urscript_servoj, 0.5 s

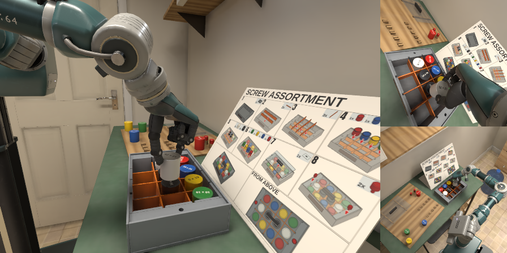R joints 54 103 -69 89 127 -51 -51, 400 -540 1009, -3 1 -100, 91 42 -2, 25, tips 15 20 124, 15 73 125, 6 45 62, -10 42 56, -22 41 51. Torso joints 742. Base. Camera 284 -881 1162, 42 88 -25, 91 -42 3
servoj([0.9499, 1.7948, -1.2040, 1.5478, 2.2103, -0.8915, -0.8986])
rq_move(190)
set_thumb([0.015, 0.020, 0.124])
set_index([0.015, 0.073, 0.125])
set_middle([0.006, 0.045, 0.062])
set_ring([-0.010, 0.042, 0.056])
set_little([-0.022, 0.041, 0.051])
set_torso([0.742])
set_base([0.000, 0.000, 0.0000])

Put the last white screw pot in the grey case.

servoj([0.9523, 1.7609, -1.2292, 1.3971, 2.2562, -0.9195, -0.9849])
rq_move(230)
set_thumb([0.016, 0.031, 0.123])
set_index([0.016, 0.062, 0.123])
set_middle([0.006, 0.046, 0.062])
set_ring([-0.011, 0.042, 0.057])
set_little([-0.021, 0.041, 0.051])
set_base([0.000, 0.000, -0.0003])
